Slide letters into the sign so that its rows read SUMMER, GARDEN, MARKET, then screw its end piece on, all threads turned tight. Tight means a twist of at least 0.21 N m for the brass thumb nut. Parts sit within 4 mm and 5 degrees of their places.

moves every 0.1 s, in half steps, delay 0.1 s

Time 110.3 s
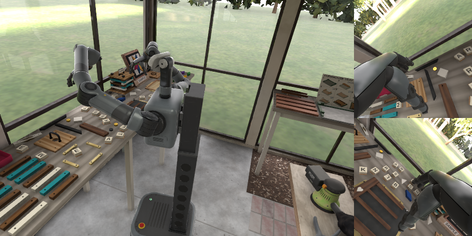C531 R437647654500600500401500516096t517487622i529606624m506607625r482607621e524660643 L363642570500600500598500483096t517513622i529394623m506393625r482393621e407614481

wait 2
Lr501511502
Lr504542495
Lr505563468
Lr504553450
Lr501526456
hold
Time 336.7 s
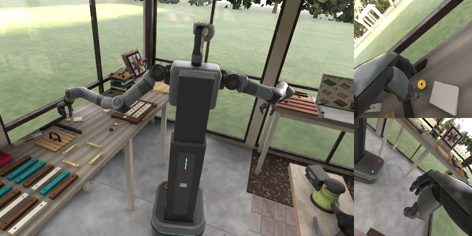C531 R691704637500600500405500532044t517517624i526577625m506577624r487540567e659637568 L320711590500600500593500464040t517482624i526425625m506425625r487460566e426661550

L498518504
L498530506
L498538502
L498538502t500493500i499507500m500505500
L500534500
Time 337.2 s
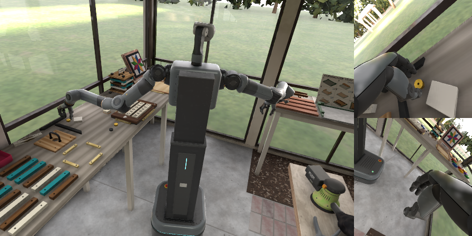C531 R691704637500600500405500532044t517517624i526577625m506577624r487540567e659637568 L319718591500600500593500464040t517482624i526425625m506425625r487460566e426663553

L500524500i499507500m500506500
Lt500495500i499508500m500506500
Lt500495500i499507500m500506500
Lt500495500i499508500m500506500
Lt500500499i500502499m500506500
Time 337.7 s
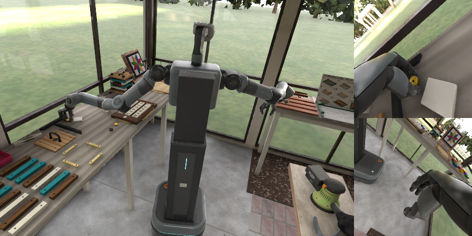C531 R691704637500600500405500532044t517517624i526577625m506577624r487540567e659637568 L319721591500600500593500464022t517474624i525435626m506435625r487460566e426663554

Lm500506499
Lt501492498i499507498m500502499
L500490500t501483497i499510498m500503498r500500498
L500470500t501480496i499511498m500504498r500500497
L504448504i499511497
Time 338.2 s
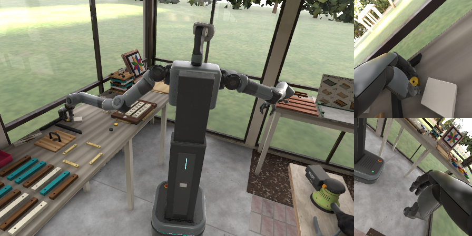C531 R691704637500600500405500532044t517517624i526577625m506577624r487540567e659637568 L319720591500600500593500464020t516474624i525437626m506437625r487460565e426663553

L512428510i499512496m500506497r500500497
L531432529500502500500t503482495i499513496m500508497r500500497
L557454553500504500500t504479494i499514495m500509496
L574478574500504500500t504477493i499514495r500500497
L580492580500504498500
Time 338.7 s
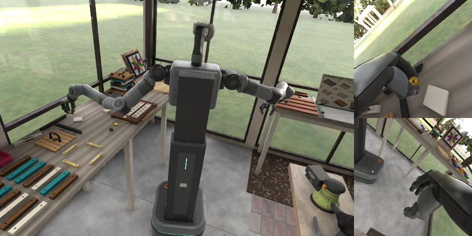C531 R691704636500600500405500532044t517517624i526577625m506577624r487540567e659637568 L328706599500600500593501462019t516473624i525438626m506438624r487460561e431666548

L580498580500506498500r500499497
L580500580
L580500580500504500500
L582500580500506500500r500499498
L582500578500506498500
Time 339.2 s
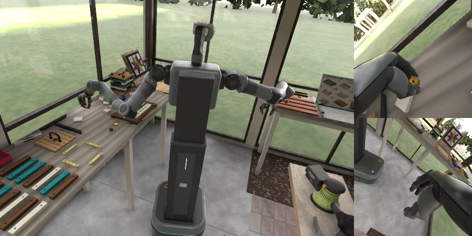C531 R691704636500600500405500532044t517517624i526577625m506577624r487540567e659637568 L350705620499600500591500459019t516473624i525438626m506438624r487459558e438673551

L580500578500504498500
L578500578500504500500
L580500578500506500500
L580500578
L580500578500504498500e511514534
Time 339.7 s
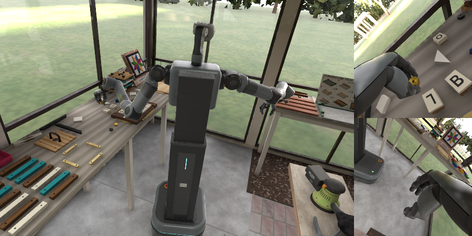C531 R691704637500600500405500532044t517517624i526577625m506577624r487540567e659637568 L372705641500600500589500455019t516473624i525438626m506438624r486458556e444679559

L580500580500506498500e509512536
L580502578500506500500e511512542
L580502578500504500500e515512546
L580502578500504498500
L580502580500506498500
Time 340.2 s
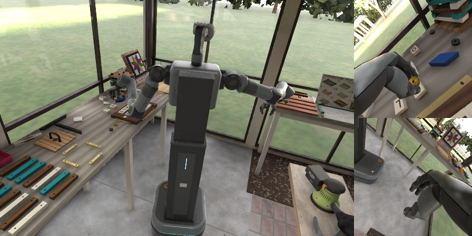C531 R691704637500600500405500532044t517517624i526577625m506577624r487540567e659637568 L393705662500600500587500451019t516473624i525438626m506438624r486458556e447682571

L580502578500506500500
L580502578502504500500
L578502576502504500500
L569500566500504500500
L551500549500504500500
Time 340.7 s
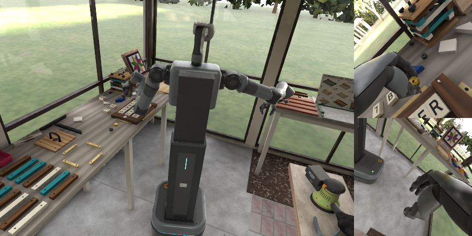C531 R691704637500600500405500532044t517517624i526577625m506577624r487540567e659637568 L415706682500600500585500447019t516473624i525438626m506438624r486458556e453683586

L529502529
L512500510
hold
hold
hold
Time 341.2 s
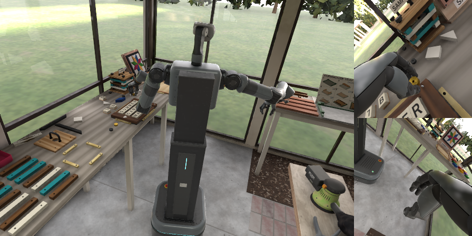C531 R691704637500600500405500532044t517517624i526577625m506577624r487540567e659637568 L421706688500600500584500446019t516473624i525438626m506438624r486458556e454683589

L500514500
L500526500
L500532500
L500528500
L500522500
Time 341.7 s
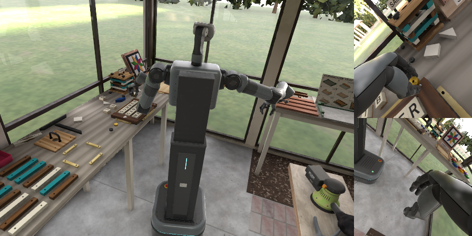C531 R691704637500600500405500532044t517517624i526577625m506577624r487540567e659637568 L421711688500600500584500446019t516473624i525438626m506438624r486458556e455684587

L500514500
L500510500e494498496
L500508500
L500504500
hold
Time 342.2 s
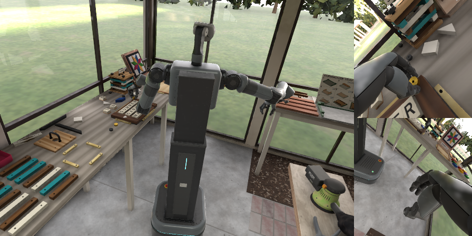C531 R691704637500600500405500532044t517517624i526577625m506577624r487540567e659637569 L421714688500600500584500446019t516473624i525438625m506438624r486458556e455683587

hold
L500502500498526500500t505478494m500508497r500499500
L500502500498556500500
L502502498500578498500t504479494i499513496m500507497
L502502498500592498500t503480494
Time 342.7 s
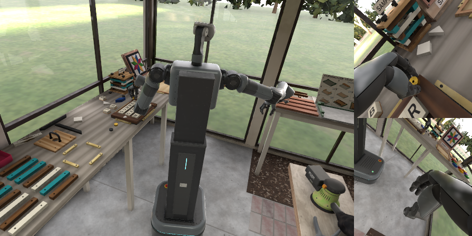C531 R691704637500600500405500532044t517517624i526577625m506577624r487540567e659637569 L421714688500600500567500426019t517473624i525438625m506438624r486457556e451683583

L502504498500598500500i499513496
L502504498500600500500
L502504496498600498500
L500504496498600498500
L500504496498600498500t502482495
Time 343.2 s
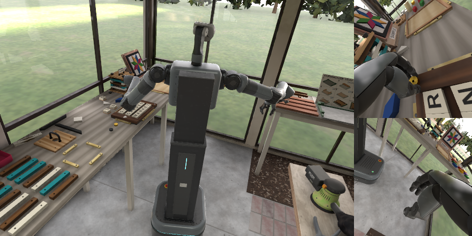C531 R691704637500600500405500532044t517517624i526577625m506577624r487540567e659637569 L421714688499600500475500403019t518472624i525437626m506438624r486457556e428669577

L500504496498600498500e465456557
L500504496498600498500
L498502496498600498500
L498502496498600498500
L498502496498600500500
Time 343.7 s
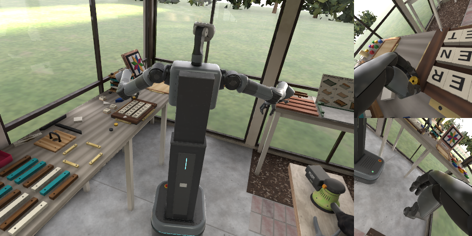C531 R691704636500600500405500532044t517517624i526577625m506577624r487540567e659637568 L421714687500600500408500461019t517473624i525437626m506438624r486457556e423658598

L496502496498600500500
L496502496498596500500
L496500496498584500500
R498498500 L494500496500568500500t501486496i499510497m500505498
L494500496500540502500t500495499i500503499m500502499
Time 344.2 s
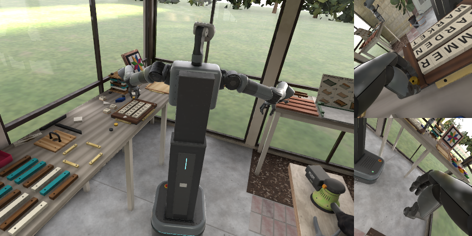C531 R691704637500600500405500532044t517517624i526577625m506577624r487540567e659637568 L421715687501600500408501539019t517473624i525437626m506437624r486457556e432648622

Lt500501500i500499500m500499500
Lt501501500i500499500m500499500
L498500498t501501500i500498500m500499500
R500500498 Lt501502500i500497500m500499500
Lt501505500i501493500m500495500r500501502
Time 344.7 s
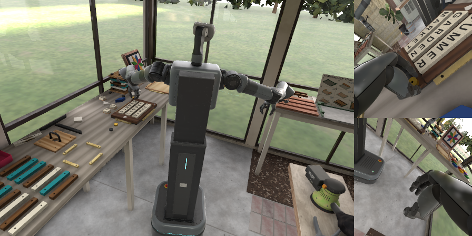C531 R691704637500600500405500532044t517517624i526577625m506577624r487540567e659637568 L421714687500600500411500545024t517475624i525435626m506434625r486457556e433647623

Lt500505499i501492499m500493499r500501505
Lt500502499i500495499m500493499r500501505
Lm500498500r500501505
Lt500499500r500501505
Li500501500r500501504
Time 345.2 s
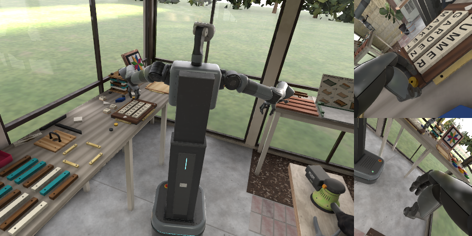C531 R691704637500600500405500532044t517517624i526577625m506577624r487540567e659637568 L420714687500600500410500544034t517479623i526428625m506428625r487459563e433647623

L502500502m500501500r500501503
L500500500r500501502
hold
L500500498500496500500t500501500i500499500m500499500
L500500502500472500500
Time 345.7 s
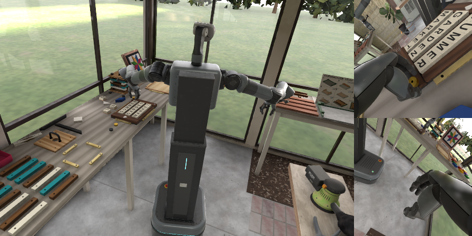C531 R691704637500600500405500532044t517517624i526577625m506577624r487540567e659637568 L421715687500600500410500544033t517478623i526429625m506428625r487460566e433647623

L500500502500446500500
L500500502500420500500i500499500
L500498502502404500500
L500498500502398500500
L500498498502396500500
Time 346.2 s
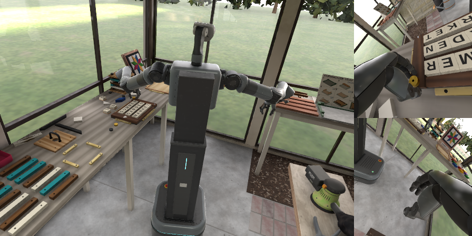C531 R691704636500600500405500532044t517517624i526577625m506577624r487540567e659637568 L421714688499600499402499482035t517479623i526427625m506427625r487460566e426654608

L502500498502396500500
L504500498502396500500
L504500500502396500500
L504500500504396500500
L504500500504396500500e545550449
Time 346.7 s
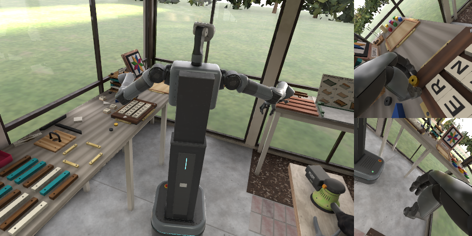C531 R691704636500600500405500532044t517517624i526577625m506577624r487540567e659637568 L421714687500600499467499406035t517479623i526427625m506427625r487460566e425665578

L504500502502396500500
L502500504502396502500
L504500502502396502500
L508500502502396502500
L506500502500396502500
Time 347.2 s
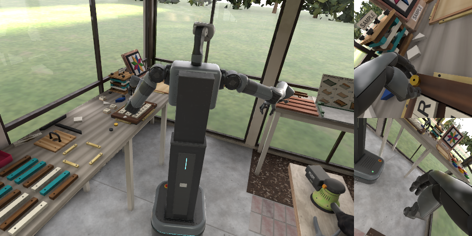C531 R691704637500600500405500532044t517517624i526577625m506577624r487540567e659637568 L421714687501600500558500418035t517479623i526427625m506427625r487460566e443680578

L502500504500396502500
L500500504500396502500
L500500504498396502500
L502500504498398502500t500498500i500503500m500503500
L504498502498410502500t500492500i499509500m500509500
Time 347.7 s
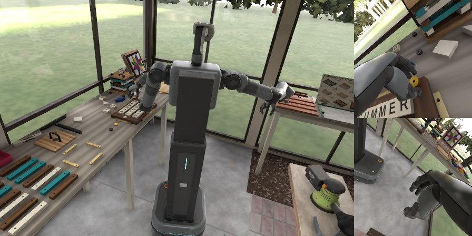C531 R691704636500600500405500532044t517517624i526577625m506577624r487540567e659637568 L421714687501600501600499499034t517479623i526428625m506428625r487460566e461682599

L504498502498428502500t500494500i499506500m500506500
L502498500498458502500t500495499i500503499m500502499r500500499
L502498500498490500500t501491498i500504498m500503498r500500497e496494510
L500500498500526500500t501486496i500506498m500506497
L500500498500556500500t500489498r500500497
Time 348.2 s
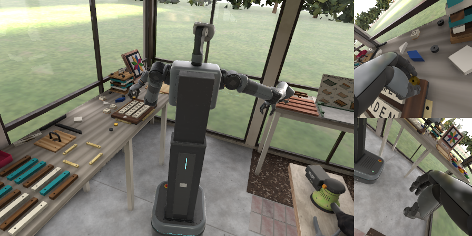C531 R691704637500600500405500532044t517517624i526577625m506577624r487540567e659637568 L421714688500600500597500526021t518472623i525434624m506434624r487460564e464679607

L500500498500580500500t500489497r500500497
L500500496500596500500t500487497i500506499r500500497
L500500496500604500500r500500497
L498502496498606500500i499507498m500506498r500500497e436496413
L498502496498606498500
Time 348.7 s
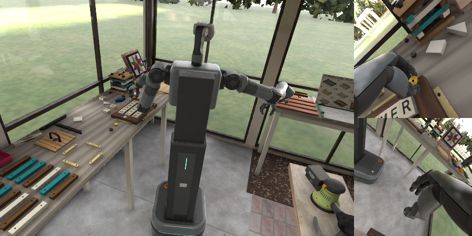C531 R691704636500600500405500532044t517517624i526577625m506577624r487540567e659637568 L421714687500600500583500445020t518471623i525435624m506434624r487460560e452683585

L498502496500606498500
L498502496500606498500r500499498
L498502496500604500500
L496502498500604500500
L496502498500606498500r500498499
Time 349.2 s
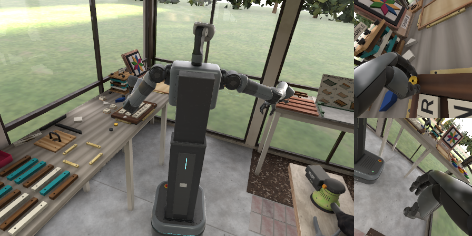C531 R691704636500600500405500532044t517517624i526577625m506577624r487540567e659637568 L421714687499600499503499400020t518471623i525435624m506434624r487459557e432672575

L496502498500606498500
L494502500500604498500e459450555
L494502500500604498500
L496502502498604498500
L496502502498604498500
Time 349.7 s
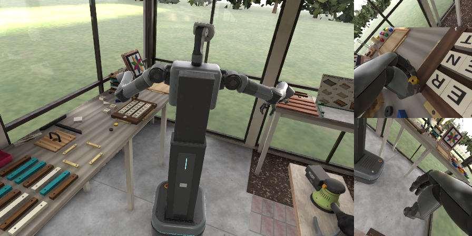C531 R691704636500600500405500532044t517517624i526577625m506577624r487540567e659637568 L421714687499600500420499440020t518471623i525435624m506434624r486457556e422658590

L496502502500606498500
L496500502500606498500
L496500504498602500500
L496500504498590500500
L498498502500572500500t500491498i500505499m500505499
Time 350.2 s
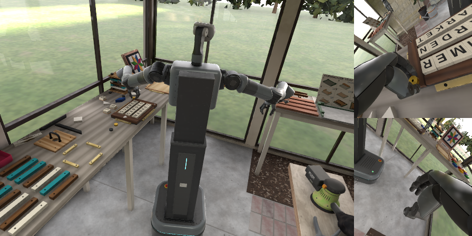C531 R691704636500600500405500532044t517517624i526577625m506577624r487540567e659637568 L421714687500600500404500527020t518471623i525434624m506434624r486457556e430648619

L498498502500542500500t500497500i500502500m500502500
Lt500501500i500499500m500499500
L498500500500504502500t500501500
L500500500t500502499i500499499m500498499
Lt500503500i500498500m500498500
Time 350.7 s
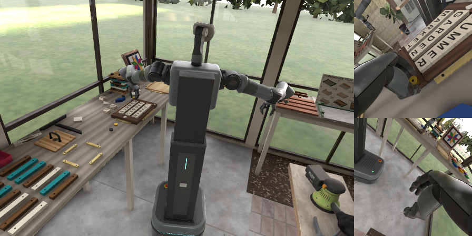C531 R691704636500600500405500532044t517517624i526577625m506577624r487540567e659637568 L421714688500600500410500545024t518472623i525432624m506432624r486457556e434646624

Li500498500m500498500
hold
Lt500502500r500501502
Lt499502500r500501505
Lt499502500i500499500r500501505
Lt499502500m500499500r500501505
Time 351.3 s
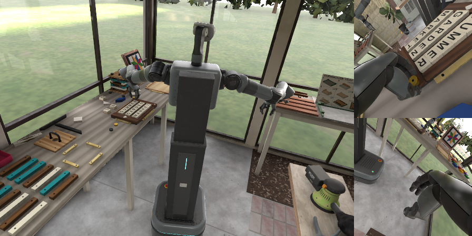C531 R691704637500600500405500532044t517517624i526577625m506577624r487540567e659637568 L421714688500600500410500544029t517476623i526430624m506430624r487458560e434646624

Lr500501505
L500500500500496500500r500501505
L502502500500472500500
L502502498500446500500
L500500496500420500500
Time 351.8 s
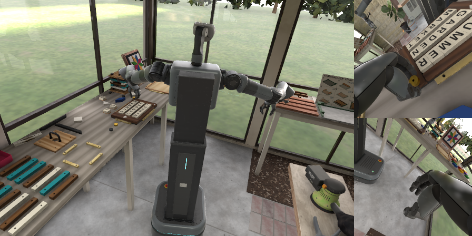C531 R691704637500600500405500532044t517517624i526577625m506577624r487540567e659637568 L421715688499600500405500532031t517477623i526429624m506429624r487460566e430649619

L500500498502404500500
L500500498502398500500
L502500498502396498500
L502500498502396500500
L502500498502396500500
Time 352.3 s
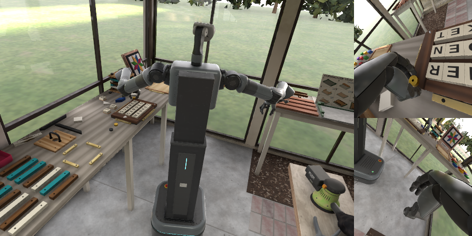C531 R691704636500600500405500532044t517517624i526577625m506577624r487540567e659637568 L421715687500600499415499447032t517477623i526429624m506429624r487460567e422659591

L502500498502396500500
L502500500502396500500
L504500500504396500500e539548449
L504500502504398502500
L504498502502396502500
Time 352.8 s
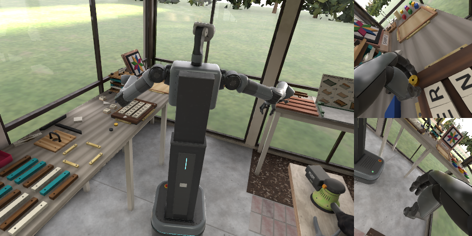C531 R691704636500600500405500532044t517517624i526577625m506577624r487540567e659637568 L421715687501600499494499400032t517477623i526429624m506429624r487460567e429669574

L504498502502396502500
L506500504502396502500
L502500504500396502500
L502500504500396502500
L502500502500396502500
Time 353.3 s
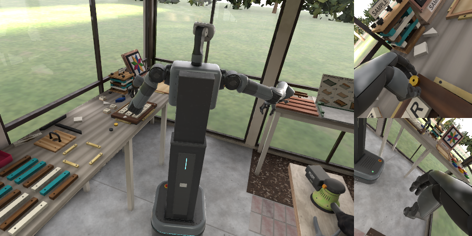C531 R691704636500600500405500532044t517517624i526577625m506577624r487540567e659637568 L421714687501600500578499437031t517477623i526429624m506429624r487460567e449682584

L502500502500396502500
L502498502498398502500t500498500i500501500m500502500
L502498504498410502500t500493500i499507500m500508500
L502498502498428502500t500499500i500500501m500500501e526476573
L502500500498458502500t501495499i500502499m500502499r500500499
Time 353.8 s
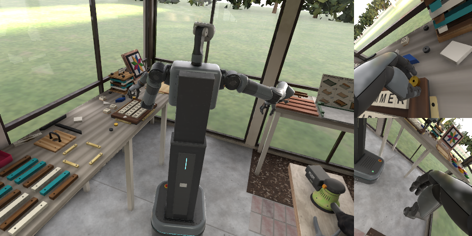C531 R691704637500600500405500532044t517517624i526577625m506577624r487540567e659637568 L421714688500600501598499520024t517474623i525433624m506433624r487460567e462679606

L500500500500490500500t501490498i500504499m500504498r500500497
L500500500500526500500t501484496i499508498m500508497
L500500498500556500500r500500497
L500500498500580500500r500500497
L500500498498596500500r500500497
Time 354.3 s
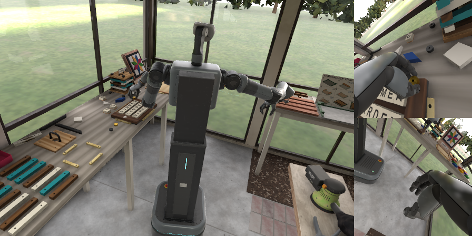C531 R691704636500600500405500532044t517517624i526577625m506577624r487540567e659637568 L421715688500600500600500505020t517470623i525434624m506434623r487460563e459682598

L498500496498604500500r500500497e440504409
L498502496500604498500r500500497
L498502498500604498500
L500502498500604498500m500505499r500499498e425468434
L498502498500606498500
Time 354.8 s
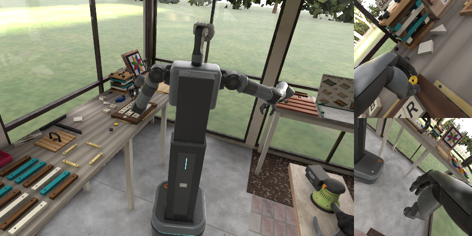C531 R691704636500600500405500532044t517517624i526577625m506577624r487540567e659637568 L421714687500600499563499423020t517470623i525434624m506434623r487460559e441679578

L498502498500606498500
L498502498500604498500i499507499r500499499
L498504498500604498500
L498504500500604498500e447440535
L498502500500604498500
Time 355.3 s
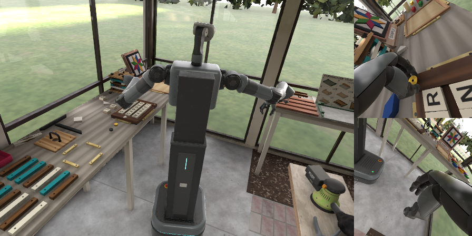C531 R691704636500600500405500532044t517517624i526577625m506577624r487540567e659637568 L421714687499600500473499404020t517470623i525434625m506434624r487458557e422662578

L498502500498604498500
L498502502498604498500
L498502502498604498500
L500502502498604498500
L500502502498602500500
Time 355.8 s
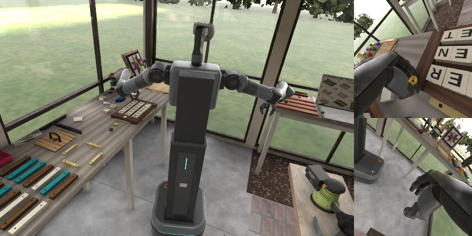C531 R691704636500600500405500532044t517517624i526577625m506577624r487540567e659637568 L421714687500600500406500466019t517470623i525434625m506434624r487458557e422653602

L500500504498600500500
L500500502498590500500
L500500502498572500500t501491498i500505499m500504499
L500500502498542502500t500497499i500502499m500501499
Lt500501500i500499500m500499500
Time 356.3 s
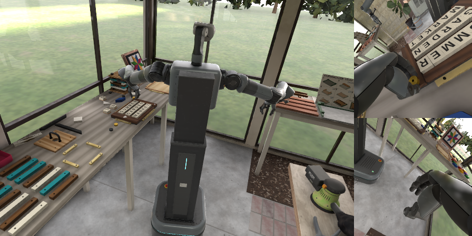C531 R691704637500600500405500532044t517517624i526577625m506577624r487540567e659637568 L421715688501600500409501542020t517471623i525434625m506434624r487458557e434645625

L500500500500502502500i500499500
Lt500501500i500498500m500498500
Lt500502500i500498500m500497500
Lt500503500i500497500m500497500
hold
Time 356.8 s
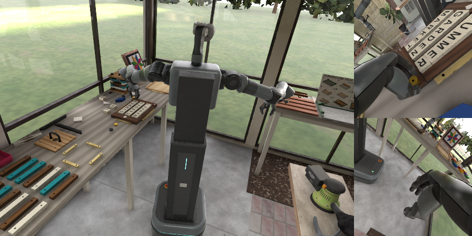C531 R691704636500600500405500532044t517517624i526577625m506577624r487540567e659637568 L421715688500600500411500545025t517473623i525431625m506431624r487458557e434645625

Lt500502500i500498500r500501504
Lt500502501r500501505
Lr500501505
Lt500502501r500501505
Lt500501500r500501505
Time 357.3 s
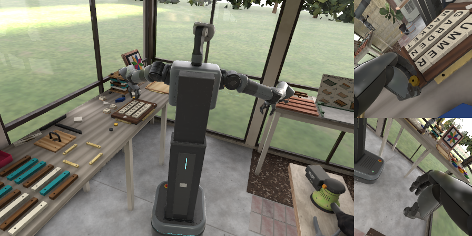C531 R691704636500600500405500532044t517517624i526577625m506577624r487540567e659637568 L421715688500600500410500545031t517477624i526429625m506430624r487459562e434645625

Lm500499501
hold
L500500500500496500500
L502500500500472500500
L502500498500446500500
